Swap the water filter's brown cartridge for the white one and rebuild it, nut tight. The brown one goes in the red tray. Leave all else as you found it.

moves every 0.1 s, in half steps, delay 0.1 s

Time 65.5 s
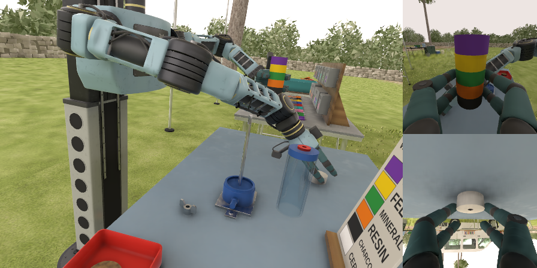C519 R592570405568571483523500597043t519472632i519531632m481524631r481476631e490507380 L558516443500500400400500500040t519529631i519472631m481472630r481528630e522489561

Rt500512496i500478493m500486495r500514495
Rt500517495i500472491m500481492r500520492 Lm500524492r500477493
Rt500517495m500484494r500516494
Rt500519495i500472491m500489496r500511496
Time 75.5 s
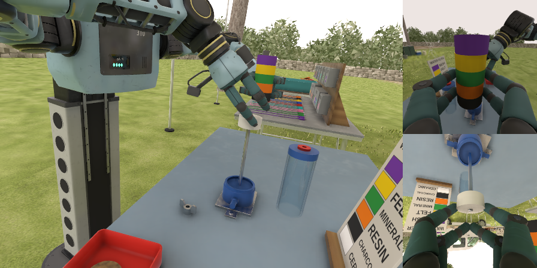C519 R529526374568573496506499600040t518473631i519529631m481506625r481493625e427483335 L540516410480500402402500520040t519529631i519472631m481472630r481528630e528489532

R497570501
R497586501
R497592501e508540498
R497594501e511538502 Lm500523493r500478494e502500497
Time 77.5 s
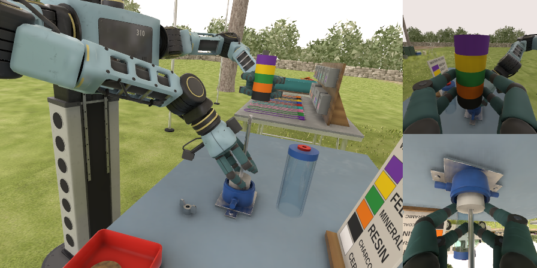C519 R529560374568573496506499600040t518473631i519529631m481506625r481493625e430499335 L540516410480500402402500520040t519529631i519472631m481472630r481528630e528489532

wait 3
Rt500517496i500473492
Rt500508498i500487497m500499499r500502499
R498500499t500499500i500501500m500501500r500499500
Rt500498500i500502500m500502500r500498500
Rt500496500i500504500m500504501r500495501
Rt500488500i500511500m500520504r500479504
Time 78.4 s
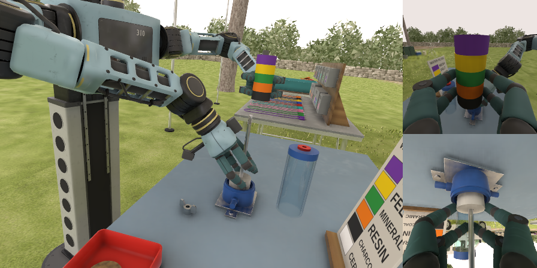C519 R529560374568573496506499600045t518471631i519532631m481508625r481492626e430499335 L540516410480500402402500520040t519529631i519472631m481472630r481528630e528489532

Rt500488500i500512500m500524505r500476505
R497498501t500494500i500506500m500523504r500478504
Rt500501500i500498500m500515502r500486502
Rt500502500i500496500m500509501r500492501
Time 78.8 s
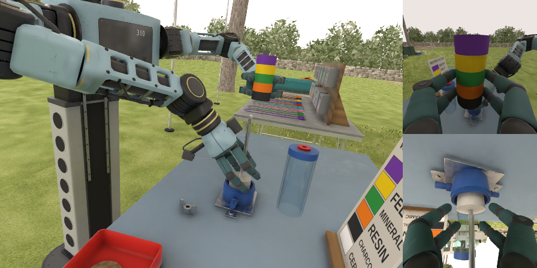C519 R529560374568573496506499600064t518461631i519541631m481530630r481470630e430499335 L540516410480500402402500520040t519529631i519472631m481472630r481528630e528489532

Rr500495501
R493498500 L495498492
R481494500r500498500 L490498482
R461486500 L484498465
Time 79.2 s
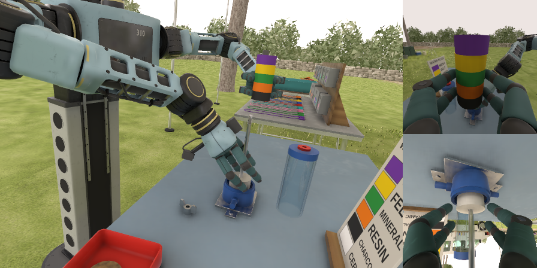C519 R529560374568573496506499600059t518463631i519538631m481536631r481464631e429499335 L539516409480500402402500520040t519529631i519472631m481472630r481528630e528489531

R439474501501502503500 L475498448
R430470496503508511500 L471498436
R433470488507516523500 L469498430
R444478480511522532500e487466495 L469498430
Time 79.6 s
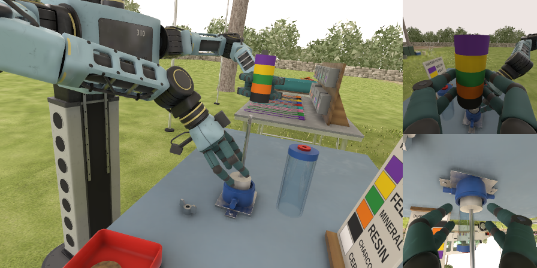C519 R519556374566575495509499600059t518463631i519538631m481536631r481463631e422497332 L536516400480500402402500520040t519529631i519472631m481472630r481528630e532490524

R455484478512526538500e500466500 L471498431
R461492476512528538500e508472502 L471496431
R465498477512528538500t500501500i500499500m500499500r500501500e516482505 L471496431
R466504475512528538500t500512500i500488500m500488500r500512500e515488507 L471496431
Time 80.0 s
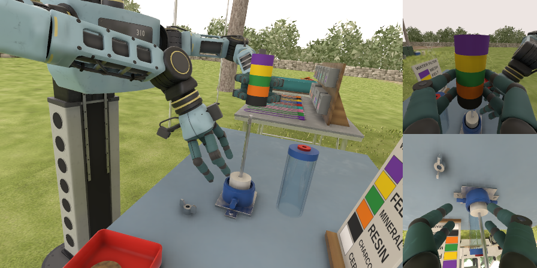C519 R511554370548587492524495597059t518463631i519538631m481536631r481463631e422492332 L531516388480500402402500520040t519529631i519472631m481472630r481528630e535493514

R466514475514528539500e516490505 L470496433
R466524475514528539500t500512500i500488500m500488500r500512500e516498505 L476504443
R466528475512528538500t500504500i500495500m500496500r500504500e517502506 L483504462
R464536474512526538500t500505499i500492498m500492498r500508498e524514507 L491508480
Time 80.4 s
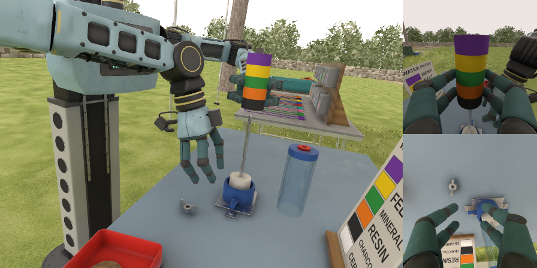C519 R505557365527596494541494591036t518475631i519526631m481525631r481474631e424491333 L527516377480500402402500520040t519529631i519472631m481472630r481528630e536498505

R466540475512526538500t500505500i500494500m500496500r500505500e521518508 L494506494
R471536478510524534500t500505499i500493498m500493498r500507498e519514507
R475532483508520526500t500510498i500485496m500486496r500515496
R483518490504512516500t500502499i500496499m500496499r500504499
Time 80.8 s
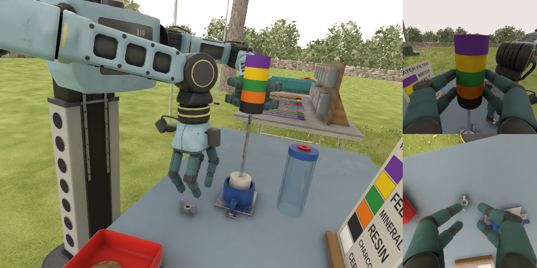C519 R499564361505600499555498584024t518480630i519520630m481519630r481480630e427494334 L526517375480500402402500520040t519529631i519472631m481472630r481528630e536499504

R490508497t500507498i500489497m500490497r500510497
R496502500t500496502i500507503m500507503r500493503
hold
hold
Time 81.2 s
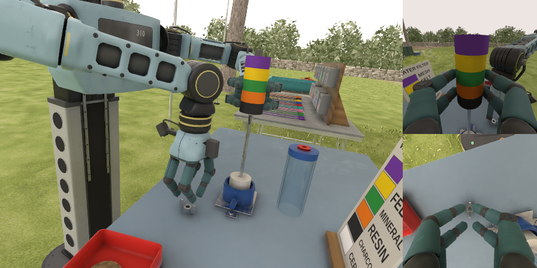C519 R498566360500600500558500581014t518484630i519514629m481514629r481486629e428494334 L526517375480500402402500520040t519529631i519472631m481472630r481528630e536499504

Ri500504501r500496501
hold
L497498501
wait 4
R499500502
hold
hold
hold
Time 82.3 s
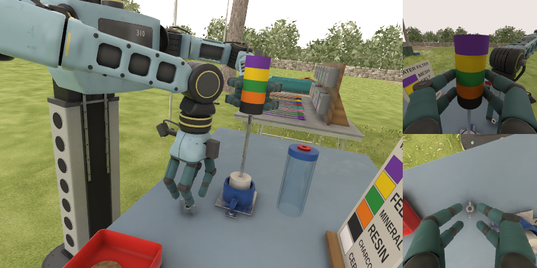C519 R498566360500600500558500581023t518480631i519520631m481520631r481480631e428494334 L526517375480500402402500520040t519529631i519472631m481472630r481528630e537499504

R499498502
L499502502
L500506500
L500510500
L498512499
L497512501
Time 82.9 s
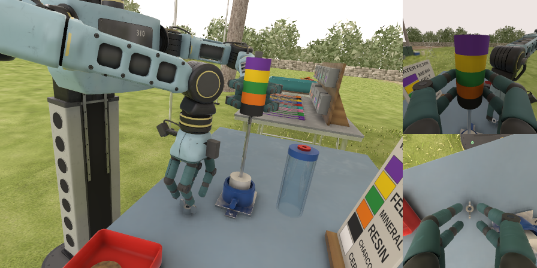C519 R498566360500600500558500581023t518480631i519520631m481520631r481480631e428494334 L527519375480500402402500520040t519529631i519472631m481472630r481528630e536500504

L496512502
L496512502
L496512502
L497512501
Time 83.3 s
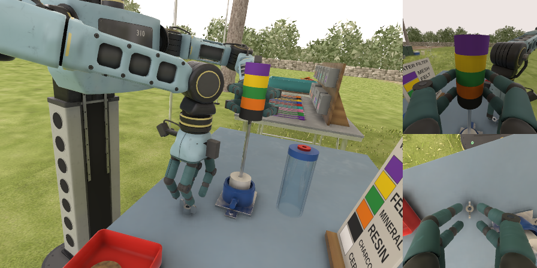C519 R498566360500600500558500582023t518480631i519520631m481520631r481480631e428494334 L527521375480500402402500520040t519529631i519472631m481472630r481528630e536501503

L497512501
L497512501
L497512501
L499512502
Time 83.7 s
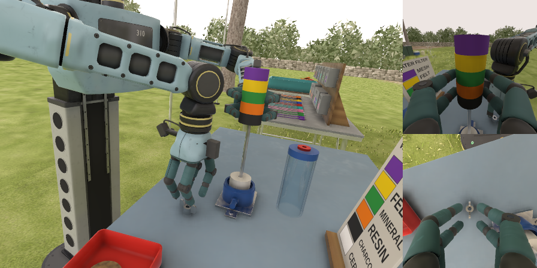C519 R498566360500600500558500582023t518480631i519520631m481520631r481480631e428494334 L526523375480500402402500520040t519529631i519472631m481472630r481528630e536503503

L499512502
R499500502 L499516502
R500500500 L499498502
R500500500
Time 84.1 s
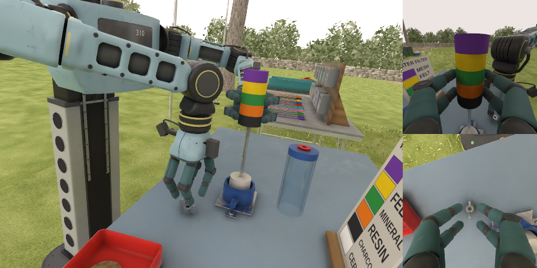C519 R498566360500600500558500581023t518480631i519520631m481520631r481480631e428494334 L526526375480500402402500520040t519529631i519472631m481472630r481528630e536503503

hold
hold
hold
hold
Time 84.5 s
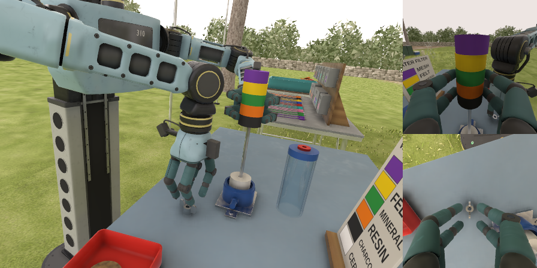C519 R498566360500600500558500582023t518480631i519520631m481520631r481480631e428494334 L526524375480500402402500520040t519529631i519472631m481472630r481528630e536503503

L497494501
L497492501
L496490502
hold
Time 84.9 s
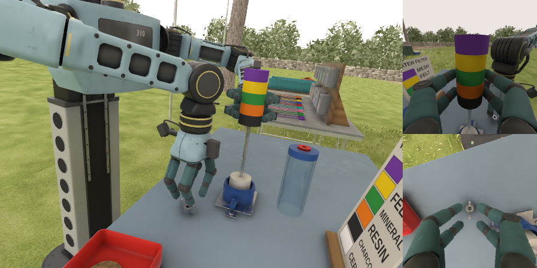C519 R498566360500600500558500582023t518480631i519520631m481520631r481480631e428494334 L526523375480500402402500520040t519529631i519472631m481472630r481528630e536502503

hold
L499498502
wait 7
L497500501
L497504501
L497508501
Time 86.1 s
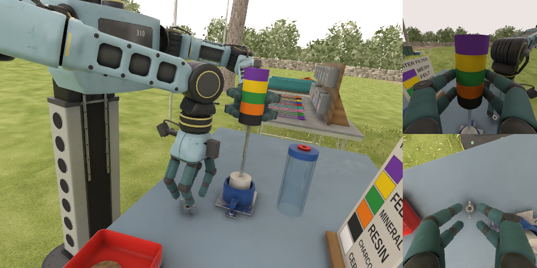C519 R498566360500600500558500582023t518480631i519520631m481520631r481480631e428494334 L527523375480500402402500520040t519529631i519472631m481472630r481528630e536502503

L497512501
L497512501
L499512502
L499512502
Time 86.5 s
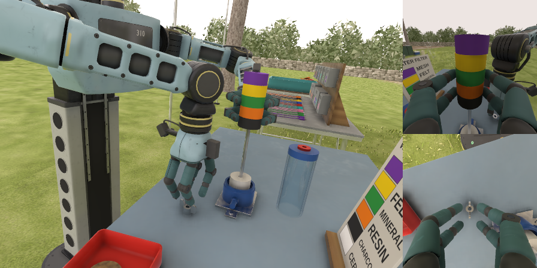C519 R498566360500600500558500582023t518480631i519520631m481520631r481480631e428494334 L527526375480500402402500520040t519529631i519472631m481472630r481528630e536503503

L497512501
L496514502
L496512502
L499512502
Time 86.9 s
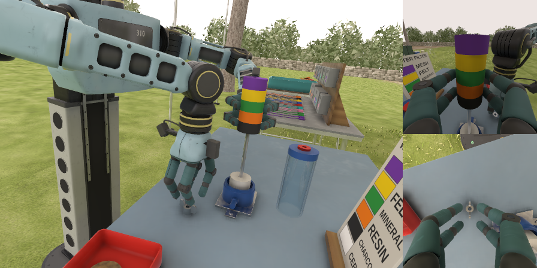C519 R498566360500600500558500582023t518480631i519520631m481520631r481480631e428494334 L526528375480500402402500520040t519529631i519472631m481472630r481528630e536505502

L499512502
L499514502
L497514501
L497512501
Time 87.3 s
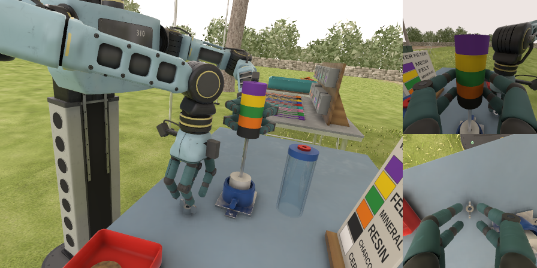C519 R498566360500600500558500582023t518480631i519520631m481520631r481480631e428494334 L527531375480500402402500520040t519529631i519472631m481472630r481528630e536506502

L497512501
L499512502
L499512502
L499512502
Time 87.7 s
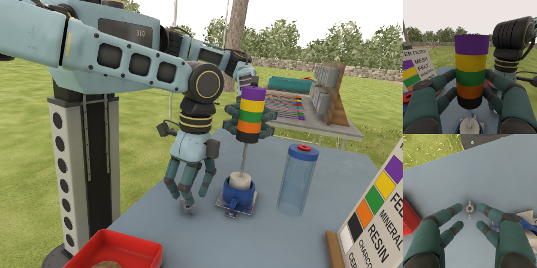C519 R498566360500600500558500582023t518480631i519520631m481520631r481480631e428494334 L527533375480500402402500520040t519529631i519472631m481472630r481528630e536507501

L496512502
L496512502
L497510501
L499506502
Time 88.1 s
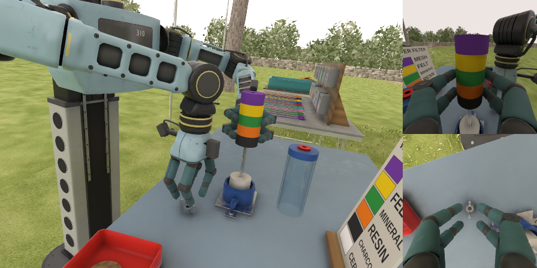C519 R498566360500600500558500582023t518480631i519520631m481520631r481480631e428494334 L527535375480500402402500520040t519529631i519472631m481472630r481528630e535508501

hold
L499500502
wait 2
L497508501
L499518502
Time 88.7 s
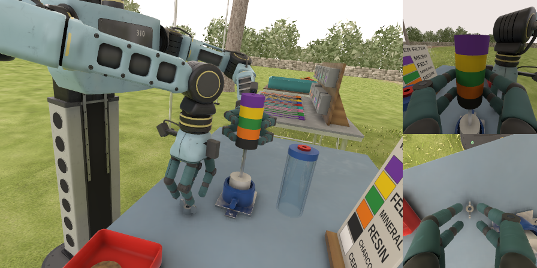C519 R498566360500600500558500582023t518480631i519520631m481520631r481480631e428494334 L527536375480500402402500520040t519529631i519472631m481472630r481528630e535509501

L499534502
L500544500
L500552500
L500554500
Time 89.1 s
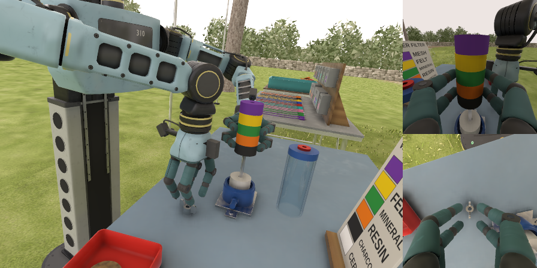C519 R498566360500600500558500581023t518480631i519520631m481520631r481480631e428494334 L527542375480500402402500520040t519529631i519472631m481472630r481529631e535512499

L499558502
L496556502t500486497m499522494r499476493
L496546502
L496530502
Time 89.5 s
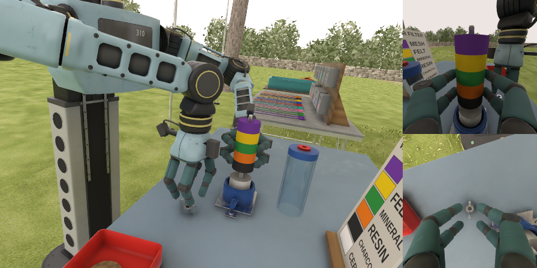C519 R498566360500600500558500581023t518480631i519520631m481520631r481480631e428494334 L527552375480500402402500520040t519529631i519472631m481472630r481529631e533516497

L497514501
hold
hold
hold
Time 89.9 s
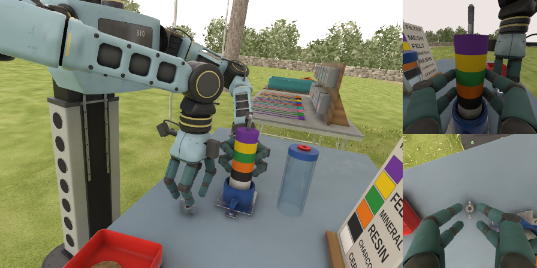C519 R498566360500600500558500582023t518480631i519520631m481520631r481480631e428494334 L527555375480500402402500520040t519529631i519472631m481472631r481528631e533517496

hold
hold
L499500502
L501500503
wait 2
Lt500490498i499517495m499517495r499483495
Lt500497500i500506499m500506499r500494499
Lt500501500i500499500m500499500r500501500
Lt500503500i500497500m500497500r500503500
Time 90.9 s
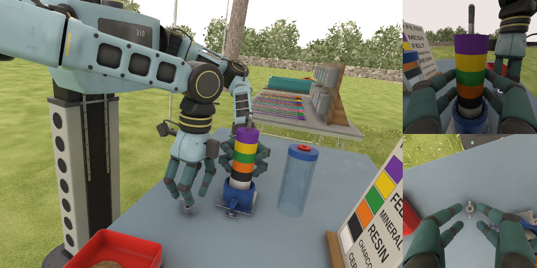C519 R498566360500600500558500581023t518480631i519520631m481520631r481480631e428494334 L527555375480500402402500520042t519530631i519471631m481471631r481529631e533517496

Lt500505500i500495500m500495500r500505500
Lt500513500i500486500m500487500r500513500
Lt500511500i500488500
Lt500507500m500492500r500508500
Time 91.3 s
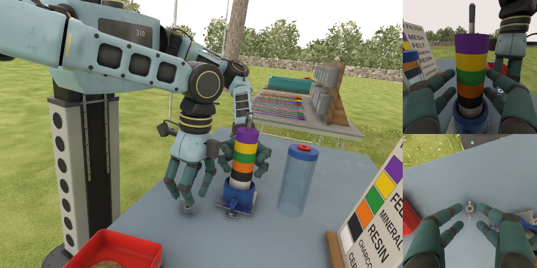C519 R498566360500600500558500582023t518480631i519520631m481520631r481480631e428494334 L527555375480500402402500520063t519541631i519461631m481461631r481539631e533517496

hold
Li500499500
L498498503
L501498514
L504498528
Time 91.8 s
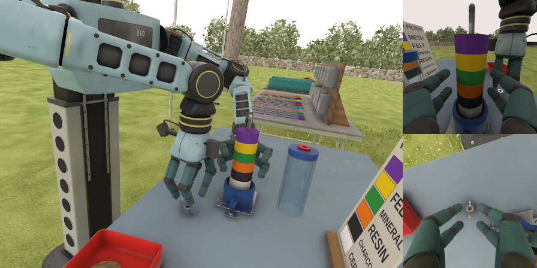C519 R498566360500600500558500582023t518480631i519520631m481520631r481480631e428494334 L527555376480500402402500520068t519542631i519458631m481459631r481542631e533517497

L509498555
L518498576
L535494574498502499500
L555488556
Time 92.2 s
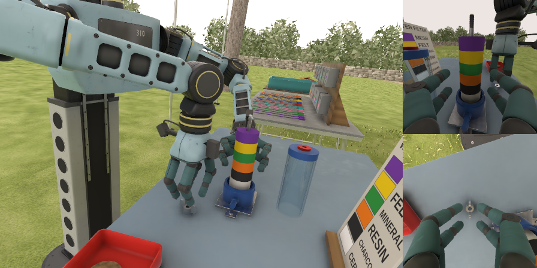C519 R498566360500600500558500582023t518480631i519520631m481520631r481480631e428494334 L530555386481500402402500519068t519542631i519458631m481459631r481542631e534514505

L583480522
L605472495
L615468480
L608468479
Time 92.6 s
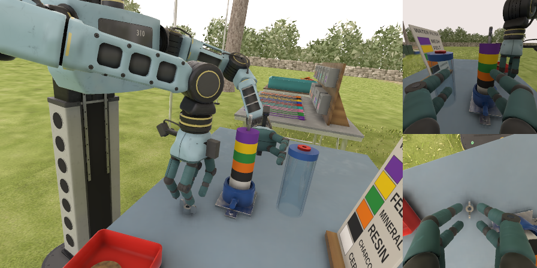C519 R498566360500600500558500581023t518480631i519520631m481520631r481480631e428494334 L546551388479500402402500521068t519542631i519458631m481459631r481542631e535509502

L584476485
L557482490
L529490494
hold
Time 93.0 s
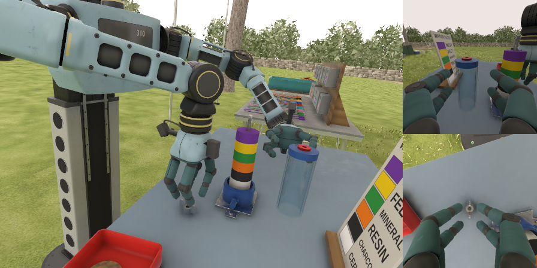C519 R498566360500600500558500582023t518480631i519520631m481520631r481480631e428494334 L558548386479500402402500521068t519542631i519458631m481459631r481542631e536507495

hold
hold
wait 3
R497506501 L497498493
R497516501500502500500 L494498483
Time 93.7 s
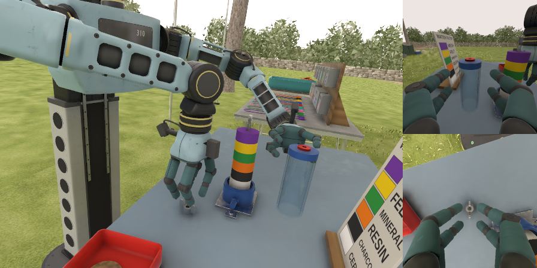C519 R498566360500600500558500581023t518480631i519520631m481520631r481480631e428494334 L559548385480500402402500520068t519542631i519458631m481459631r481542631e536507495

R497526501 L491498464
R497532501 L488500451
R499530502 L487500441
R499526502 L485500440
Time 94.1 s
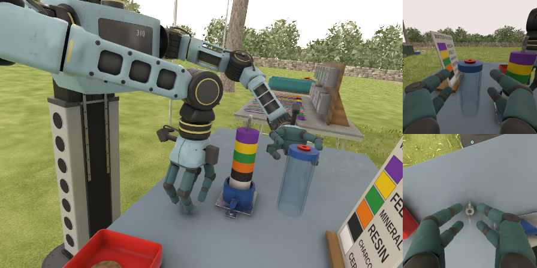C519 R498570360500600500559500581023t518480631i519520631m481520631r481480631e428496334 L558548379479499402402500521068t519542631i519458631m481459631r481542631e535509488

R499516502 L488498451
L488496465
L492496481
hold
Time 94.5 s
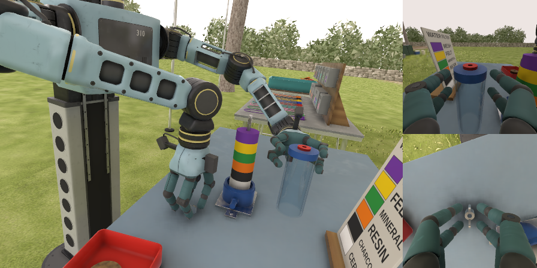C519 R498573360500600500559500581023t518480631i519520631m481520631r481480631e429497335 L556548371479500402402500521068t519542631i519458631m481459631r481542631e533510482

hold
Rt500505500i500495500m500495500r500505500 Lt500494500i500507500m500506500r500494500
Lt500488500i500513500m500512500r500488500
Rt500506500i500495500m500495500r500505500 Lt500488500m500512500r500488500
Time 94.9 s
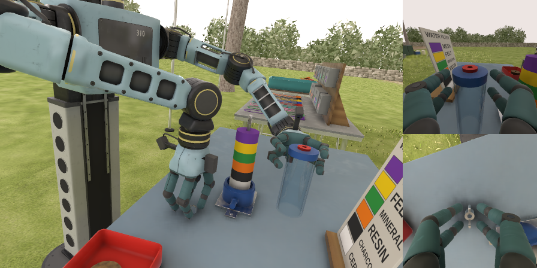C519 R498573360500600500559500581020t518482631i519518631m481518631r481482631e429497335 L556548370480500402402500520063t519540631i519460631m481460631r481540631e533510482

Rt500506500i500495500m500495500r500505500 Lt500489500i500511500m500511500r500488500
Rt500506500i500495500m500495500r500505500 Lt500496499i500508499m500508499r500492499
Rt500506500i500495500m500495500r500505500 Lt500490498i500519497m500518497r500482497
Rt500506500i500495500m500495500r500505500 Lt500486496i500528493m500526493r500475493
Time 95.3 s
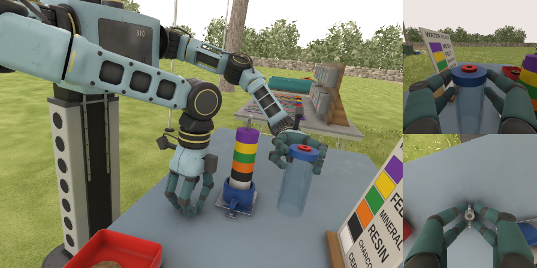C519 R498573360500600500559500581007t518490631i519512631m481513631r481488631e429497335 L556548370480500402402500520053t519534631i519464631m481465631r481535631e533510482

Rt500506500i500495500m500495500r500505500 Li500527493
Rt500501500i500497500m500495500r500505500 Lm500524494
Ri500500499m500499500r500503500
Rt500507496i500489495m500491496r500509496 Li500525494r500476494
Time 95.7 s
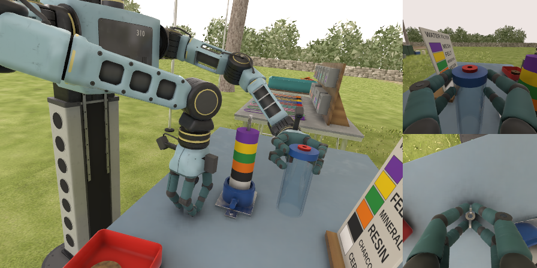C519 R498573360500600500559500581001t518493632i519510632m481509632r481491632e429497335 L556548370480500402402500520051t519534630i519466631m481466631r481534631e533510482

Rt500514493i500481491m500483491r500517491 Lt500485497
Rt500518490i500475486m500476486r500523486
Rt500517492i500476487
R497496501t500516492 L499496502
